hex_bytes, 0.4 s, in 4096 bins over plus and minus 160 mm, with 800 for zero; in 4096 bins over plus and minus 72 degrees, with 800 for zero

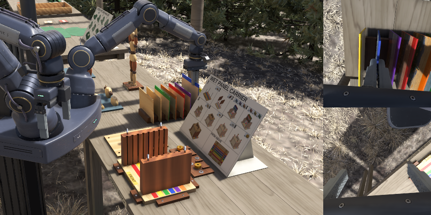R -280 488 962, 0 100 0, 27 0 96, 110. L 178 675 1823, 0 100 0, -91 0 -41, 2. Base. Camera 1629, 1 41 91, 100 -2 0

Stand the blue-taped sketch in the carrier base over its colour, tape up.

80080080080080080000086889E4387FF80188AFFF800800800
